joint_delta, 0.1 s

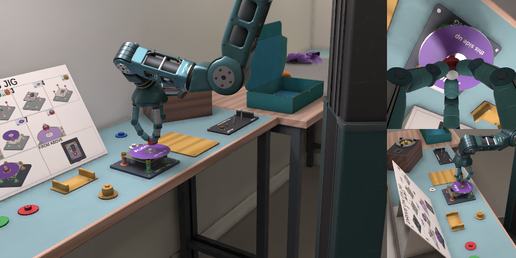R joints 16 11 93 -42 -109 -89, 394 -160 95, 0 0 -100, 49 87 0, 13, tips 0 -13 152, 14 8 153, -14 8 153. Torso joints 831. Base. Camera 177 1090 543, 8 -94 -32, -100 -7 -3

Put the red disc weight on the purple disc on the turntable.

R489508490505494511487t500505498i492495496m509495495 B500500500
